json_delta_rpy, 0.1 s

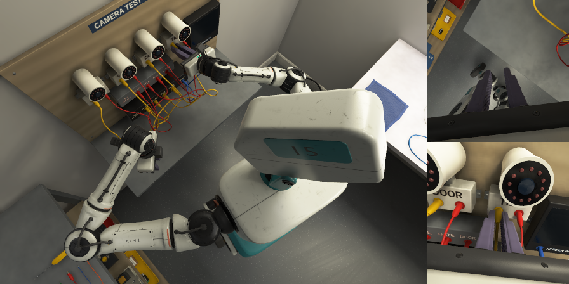R 693 -3 283, 92 22 -32, 23 -97 0, 13. L 338 282 184, 0 0 -100, 85 -52 0, 26. Base. Camera 53 242 1038, 27 -21 -94, -51 -86 4

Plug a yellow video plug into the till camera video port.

{"right": {"grip": 0.19}}
